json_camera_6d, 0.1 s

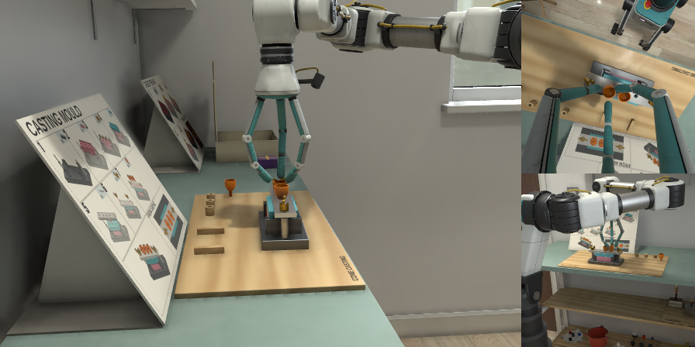R 34 3 1003, 2 98 21, -17 21 -96, 30, tips 0 -21 199, 18 11 199, -19 11 199. Base. Camera 334, -2 -98 -22
{"arm": {"position": [0.034, 0.003, 1.003], "rotation": [0.986, 0.011, -0.167, -0.166, 0.214, -0.963], "gripper": 0.030, "thumb": [0.000, -0.021, 0.199], "index": [0.018, 0.011, 0.199], "middle": [-0.019, 0.011, 0.199]}, "base": [0.000, 0.000, 0.000]}

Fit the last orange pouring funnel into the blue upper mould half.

{"arm": {"position": [0.021, -0.018, 1.028], "rotation": [0.969, 0.028, -0.247, -0.247, 0.211, -0.946], "gripper": 0.032, "thumb": [0.000, -0.023, 0.199], "index": [0.020, 0.012, 0.199], "middle": [-0.020, 0.011, 0.199]}, "base": [0.000, 0.000, 0.000]}
